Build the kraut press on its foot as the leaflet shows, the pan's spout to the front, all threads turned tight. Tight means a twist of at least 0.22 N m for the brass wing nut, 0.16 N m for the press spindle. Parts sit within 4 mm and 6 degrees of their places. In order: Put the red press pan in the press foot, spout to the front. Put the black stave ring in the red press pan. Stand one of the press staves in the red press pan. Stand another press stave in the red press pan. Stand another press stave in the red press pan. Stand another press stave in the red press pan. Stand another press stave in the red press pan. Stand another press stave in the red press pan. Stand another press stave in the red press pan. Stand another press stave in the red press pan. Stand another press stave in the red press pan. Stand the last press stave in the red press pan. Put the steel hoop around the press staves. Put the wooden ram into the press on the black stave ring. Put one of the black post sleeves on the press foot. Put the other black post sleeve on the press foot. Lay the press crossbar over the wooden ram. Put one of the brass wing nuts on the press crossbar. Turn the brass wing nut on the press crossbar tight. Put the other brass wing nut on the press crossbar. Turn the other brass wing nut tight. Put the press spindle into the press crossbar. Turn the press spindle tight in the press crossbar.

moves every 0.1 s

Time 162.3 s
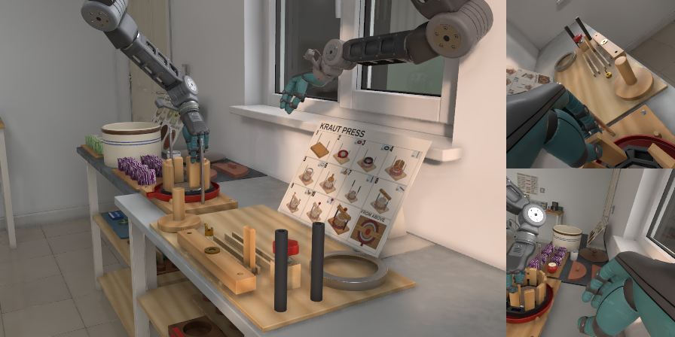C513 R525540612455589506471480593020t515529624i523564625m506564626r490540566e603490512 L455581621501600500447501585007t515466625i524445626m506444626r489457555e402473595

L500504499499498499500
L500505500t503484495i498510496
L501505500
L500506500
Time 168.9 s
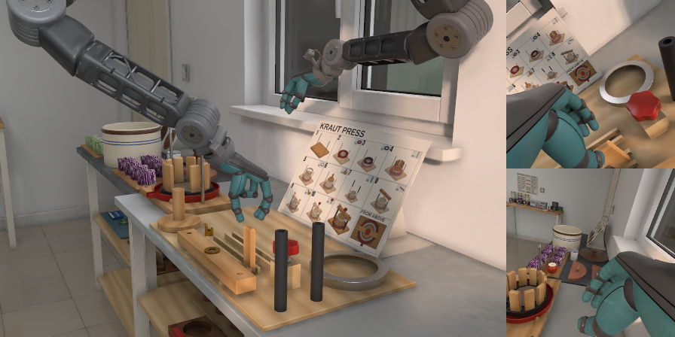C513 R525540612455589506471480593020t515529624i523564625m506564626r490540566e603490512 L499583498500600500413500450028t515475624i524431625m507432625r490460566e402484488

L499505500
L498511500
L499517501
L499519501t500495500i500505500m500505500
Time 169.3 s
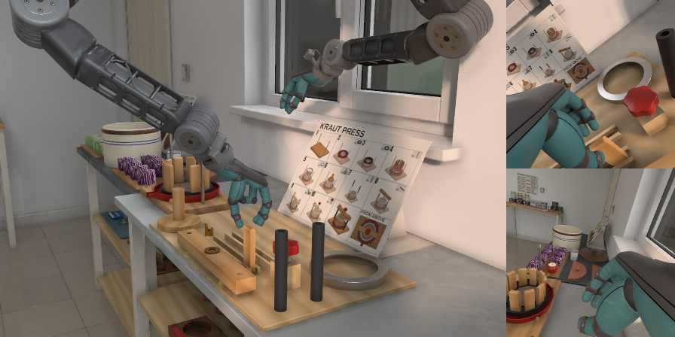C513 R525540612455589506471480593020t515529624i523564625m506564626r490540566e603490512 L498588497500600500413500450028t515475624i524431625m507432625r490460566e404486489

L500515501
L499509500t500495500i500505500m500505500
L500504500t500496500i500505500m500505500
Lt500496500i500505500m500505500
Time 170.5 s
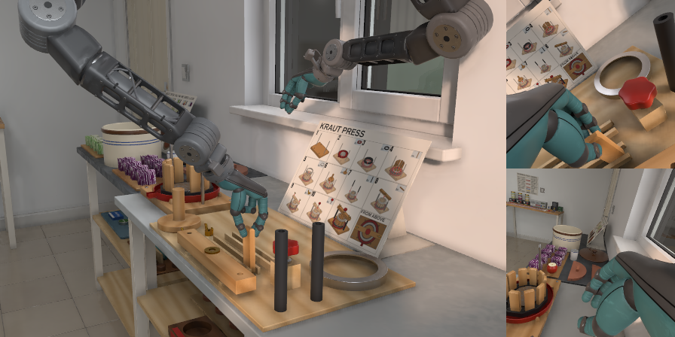C513 R525540612455589506471480593020t515529624i523564625m506564626r490540566e603490512 L498592498500600500413500450007t515465624i524442626m506442625r490460563e406487490

L500496500i499508497r500500497
L500489500r500500497
L499482502500499501500r500499497
L497476507500498501500e486492499
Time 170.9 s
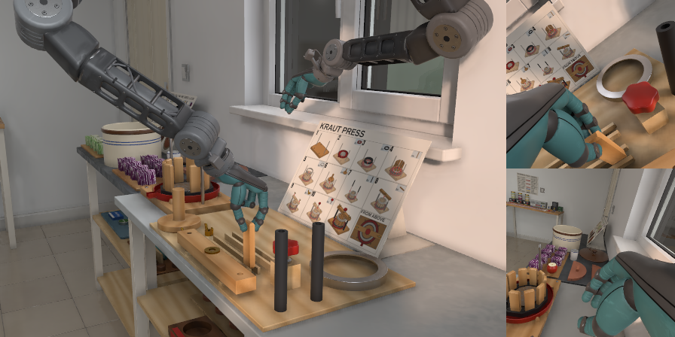C513 R525540612455589506471480593020t515529624i523564625m506564626r490540566e603490512 L498588498500600500413500450007t515465624i524443625m507442625r490460559e404486489

L492476517500496500500
L486482531500493500500r500499498
L482488542500491500500
L480489548500490500500
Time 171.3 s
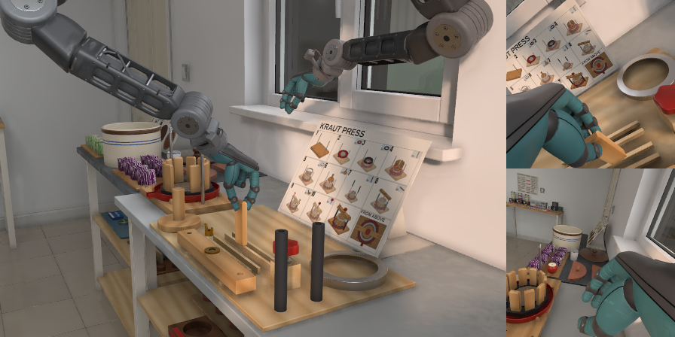C513 R525540612455589506471479593020t515529624i523564625m506564626r490540566e603490512 L493580510500600499418500442007t515465624i524443625m507442625r490458557e396483491

L478489550501489500500r500499499
L478489550501488500500
L479489549500488500500e485500515
L479489550500489500500e485501518
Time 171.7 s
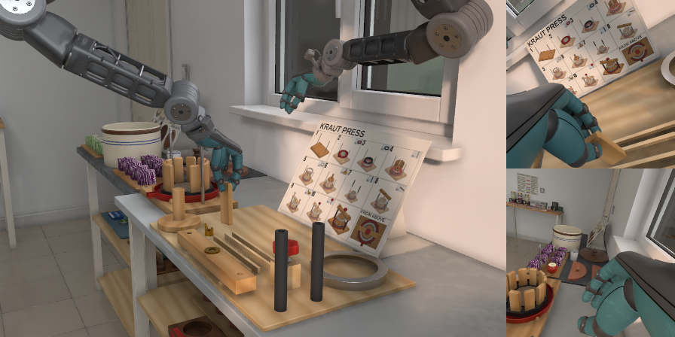C513 R525540612455589506471480593020t515529624i523564625m506564626r490540566e603490512 L484575530500600499429500430007t515465624i524443625m507442625r490457556e389482496

L479489550501489500500e487501517
L479489549501489500500
L479489550500489500500
L479489550500488501500
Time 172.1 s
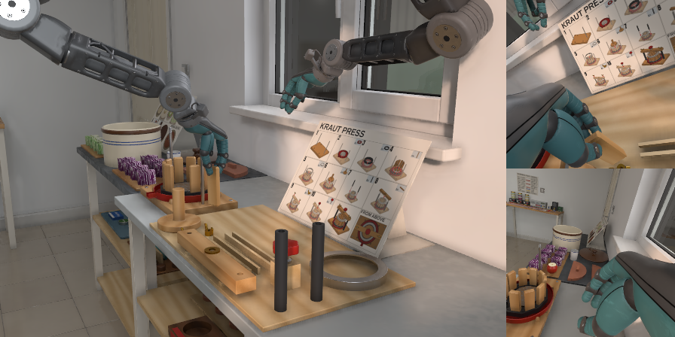C513 R525540612455589506471479593020t515529624i523564625m506564626r490540566e603490512 L475571551500600500441500419007t515465624i524443625m507442625r490457556e383482503

L479489550501488501500
L479489549501489500500
L478489550500489500500
L479489550500489500500e493503522
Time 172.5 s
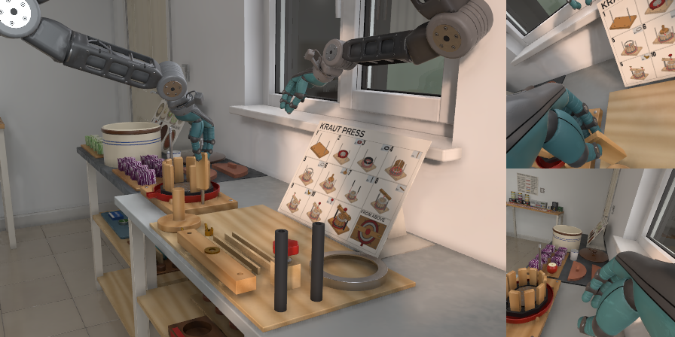C513 R525540612455589506471479593020t515529624i523564625m506564626r490540566e603490512 L465566572500600500455500411007t515465624i524443625m507442625r490457556e381483510

L479489549501489500500e494503522
L478489549501489500500
L478490549500488500500
L479490550500488500500
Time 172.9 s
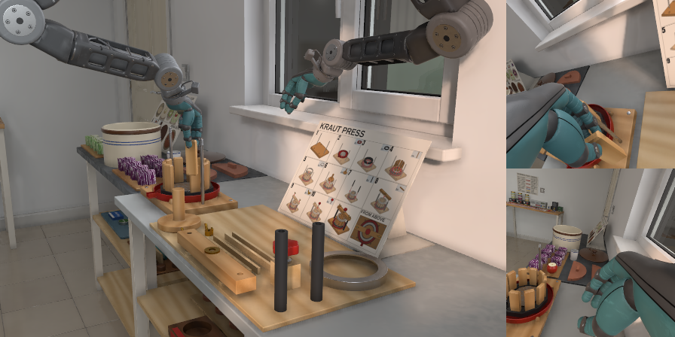C513 R525540612455589506471479593020t515529624i523564625m506564626r490540566e603490512 L456562593500600500471500404007t515465624i524443625m507442625r490457556e379485519

L479492550500489500500
L479494549500489501500
L481501545501490501500
L486513534501492500500
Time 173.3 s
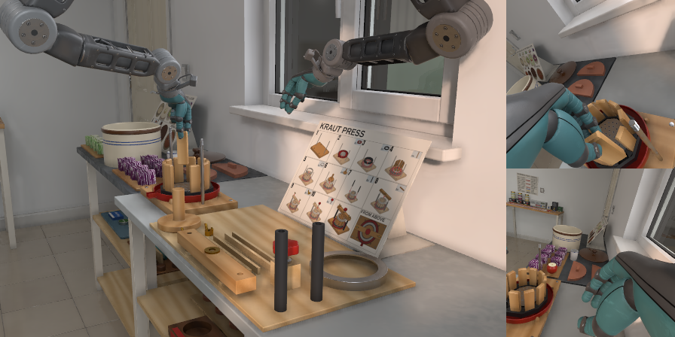C513 R525540612455589506471479593020t515529624i523564625m506564626r490540566e603490512 L447560613499600500486500401007t515465624i524443625m507442625r490457556e381489527

L490528522500495500500e511510512
L495540510
L498542503
L501533499
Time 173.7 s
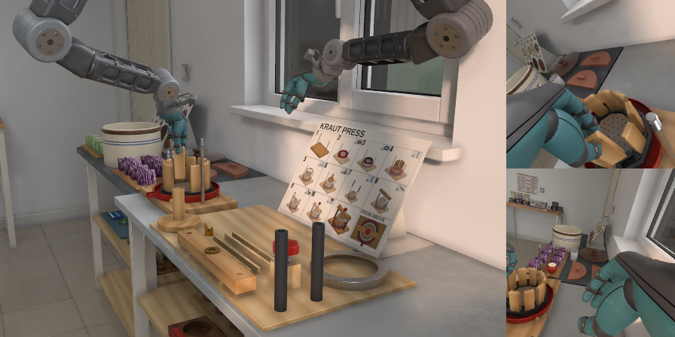C513 R525540612455589506471480593020t515529624i523564625m506564626r490540566e603490512 L444575619499600500491500400007t515465624i524443625m507442625r490457556e387493531

L501519500
L500508500
hold
hold
hold
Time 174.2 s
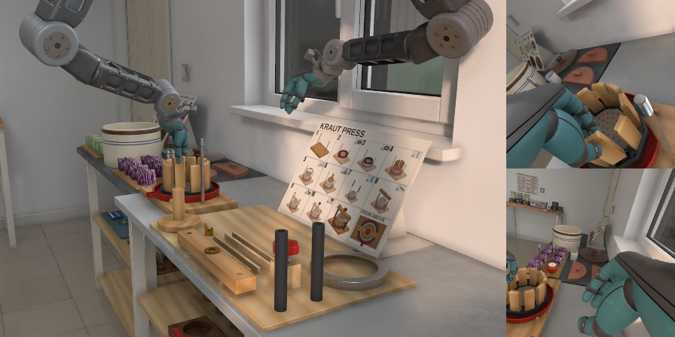C513 R525540612455589506471480593020t515529624i523564625m506564626r490540566e603490512 L444580619499600500490500400007t515465624i524443625m507442625r490457556e389495531

L501501500500499500500
L501503501
L502504501
L501505501
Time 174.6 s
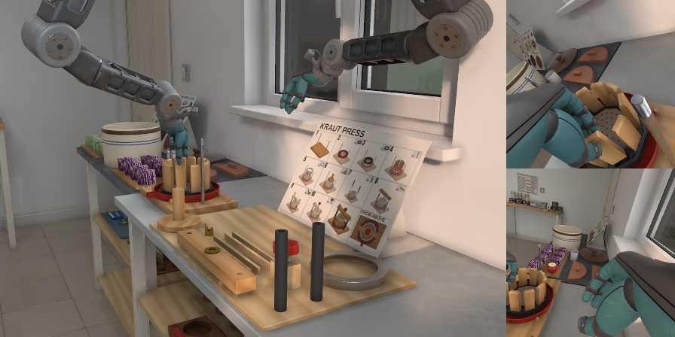C513 R525540612455589506471480593020t515529624i523564625m506564626r490540566e603490512 L445581620499600500491500400007t515465624i524443625m507442625r490457556e390496531

L500506500
L500505500
L500505500
L500505500
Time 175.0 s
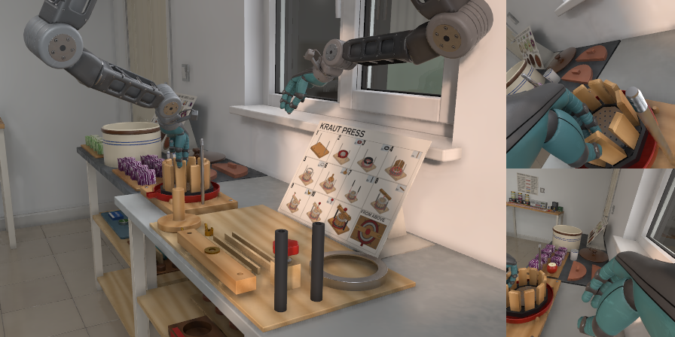C513 R525540612455589506471480593020t515529624i523564625m506564626r490540566e603490512 L445584619499600500491500400007t515465624i524443625m507442625r490457556e392496531

L500505500
L500505500
L500506500
L500506500
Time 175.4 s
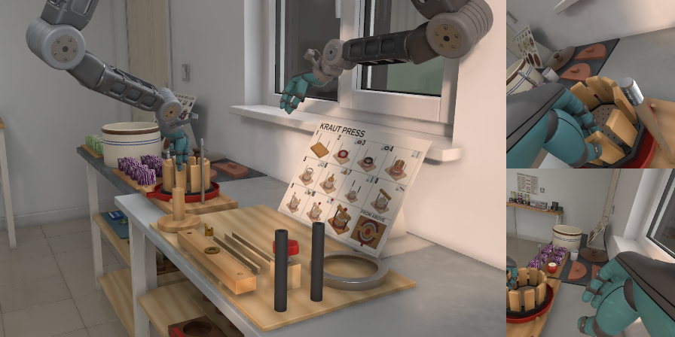C513 R525540612455589506471480593020t515529624i523564625m506564626r490540566e603490512 L445586619499600500491500400007t515465624i524443625m507442625r490457556e393497531

L500505500
L500505500
L500504500
L500503500
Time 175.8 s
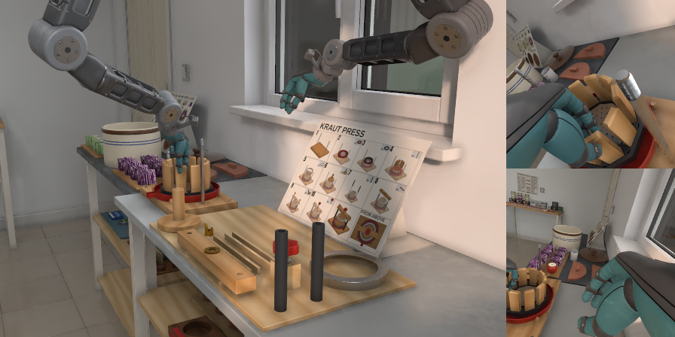C513 R525540612455589506471480593020t515529624i523564625m506564626r490540566e603490512 L445588620499600500491500400007t515465624i524443625m507442625r490457556e394497531

hold
hold
L500500499
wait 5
Lt501492498i499504499m500504498
Lt500499500i500501500m500501500
Lt500502500i500498500m500498500
Lt500504500i500496500m500496500
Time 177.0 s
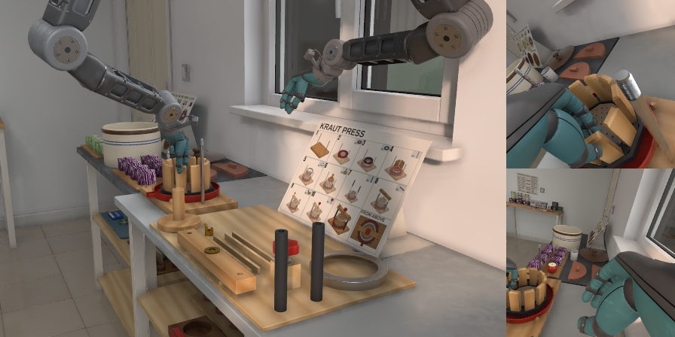C513 R525540612455589506471480593020t515529624i523564625m506564626r490540566e603490512 L445588620499600500491500400010t515467625i524442626m507442625r490457556e394497531

Lt500508500i500491500m500491500r500501502
Lt500507500i500492500r500501505
Lt500504500r500503506
Lr500502506
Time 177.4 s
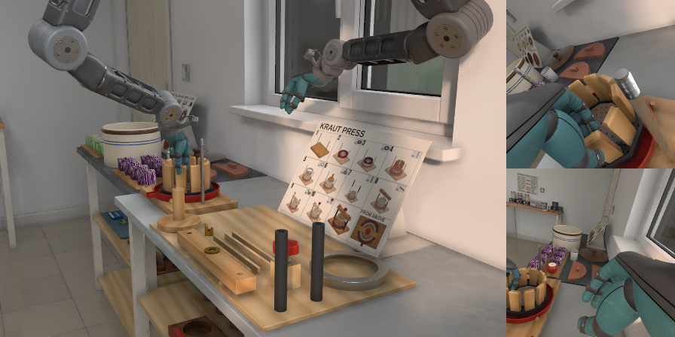C513 R525540612455589506471480593020t515529624i523564625m506564626r490540566e603490512 L445588619499600500491500400026t515474624i524433626m507433625r490459560e394497531

Lr500501505
Li499500500
L500496500
L500489500r500500501
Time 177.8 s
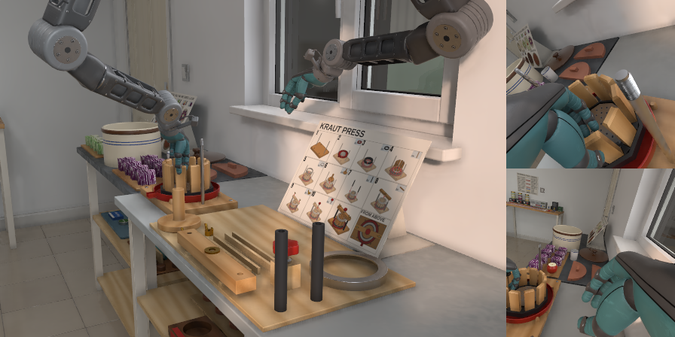C513 R525540612455589506471480593020t515529624i523564625m506564626r490540566e603490512 L445587619499600500491500400026t515474625i524433625m507433625r490460565e394497531

L503478501
L511465503500501500500
L522458505500502500500t500504500i500496500m499496500
L533460507500504500500
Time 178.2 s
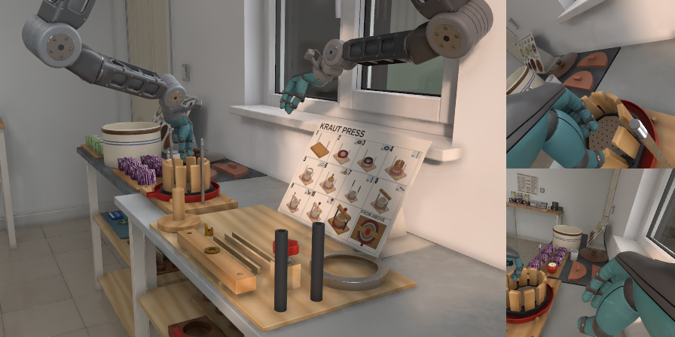C513 R525540612455589506471479593020t515529624i523564625m506564626r490540566e603490512 L449574621499600501490500401028t515475625i523432626m507432625r490460566e391496531

L542469506500505500500m500497500
L547482502500506500500e520511514
L549497494500507500500e524511511
L548510486500508500500
